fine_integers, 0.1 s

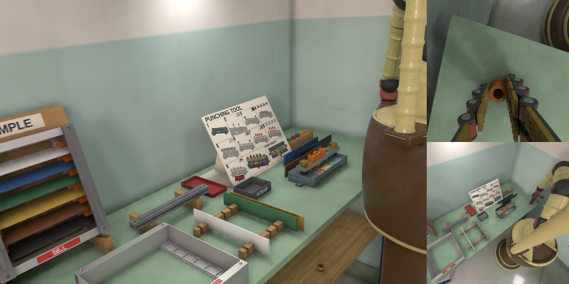R 504 -387 848, 0 1 -100, -65 76 1, 23. Base. Camera -640 997 1483, 86 -40 -33, -44 -89 -7
50387,-38725,84825,10903,-29453,-140,2337,0,0,0

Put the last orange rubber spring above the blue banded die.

50366,-38709,85421,10903,-29453,-137,2139,25,-12,-1
